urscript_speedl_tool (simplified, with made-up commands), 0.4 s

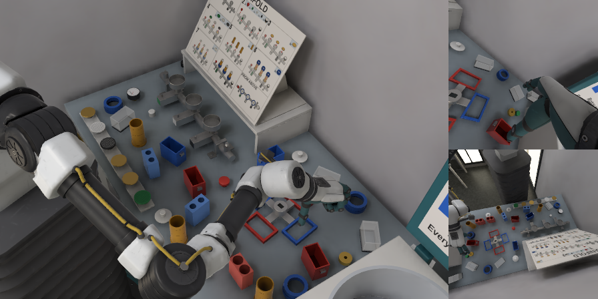R 235 1010 720, 14 99 -5, 86 -10 50, 96, tips 15 -12 123, 23 106 124, 6 106 125, -10 40 66, -21 39 60. Base. Camera 1186, 0 74 67, 100 0 0

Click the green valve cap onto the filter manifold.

speedl(in_tool([0.000, -0.027, 0.032, 0.23, 0.23, 0.35]), a=5)
rq_move(0)
set_thumb([0.000, 0.000, 0.000])
set_index([0.000, 0.000, 0.000])
set_middle([0.000, 0.000, 0.000])
set_ring([0.000, 0.000, 0.000])
set_little([0.000, 0.000, 0.000])
set_base([0.000, 0.000, 0.000])
